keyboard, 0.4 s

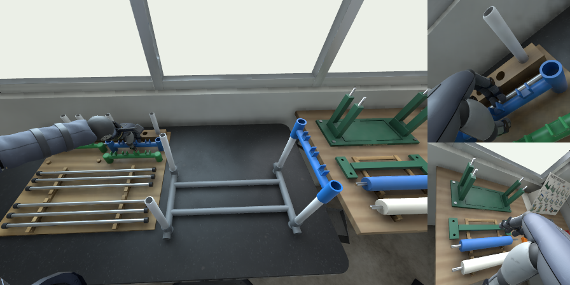R 470 266 208, 0 100 0, 56 0 83, 96, tips 15 -12 123, 21 106 124, 4 106 125, -13 107 122, -28 104 102. L -326 566 488, 0 100 0, 4 0 -100, 26, tips 15 -26 124, 24 -67 125, 6 -67 125, -10 -40 66, -21 -39 59. Base. Head 6 49. Camera 609, 0 75 66, 100 0 0

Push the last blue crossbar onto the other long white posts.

L> x12 thumb 0 -7 0 index 0 7 0 middle 0 7 0
